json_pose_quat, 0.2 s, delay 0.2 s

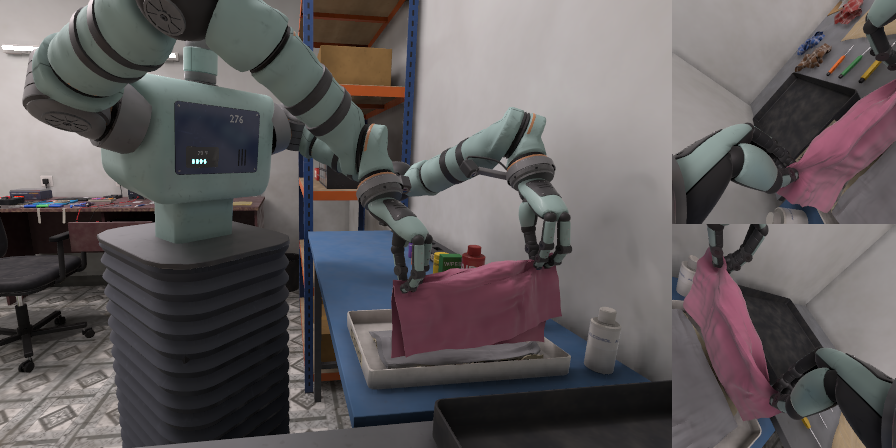R 528 1 142, 0 0 -100, 92 -39 0, 0, tips 12 34 103, 17 46 105, 4 46 105. L 659 142 169, 0 0 -100, -73 69 0, 0, tips 14 -35 104, 18 -47 105, 3 -46 105. Base. Camera 735 -409 308, -62 76 -19, 78 63 1
{"right": {"position": [0.528, 0.001, 0.142], "rotation": [0.000, 0.835, 0.550, -0.001], "gripper": 0.000, "thumb": [0.012, 0.034, 0.103], "index": [0.017, 0.046, 0.105], "middle": [0.004, 0.046, 0.105]}, "left": {"position": [0.659, 0.142, 0.169], "rotation": [0.002, -0.397, 0.918, 0.001], "gripper": 0.000, "thumb": [0.014, -0.035, 0.104], "index": [0.018, -0.047, 0.105], "middle": [0.003, -0.046, 0.105]}, "base": [0.000, 0.000, 0.000]}

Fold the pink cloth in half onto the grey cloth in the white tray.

{"right": {"position": [0.528, 0.000, 0.137], "thumb": [0.014, 0.045, 0.099], "index": [0.017, 0.037, 0.102], "middle": [0.003, 0.042, 0.103]}, "left": {"position": [0.659, 0.142, 0.164], "thumb": [0.013, -0.040, 0.102], "index": [0.017, -0.044, 0.104]}}
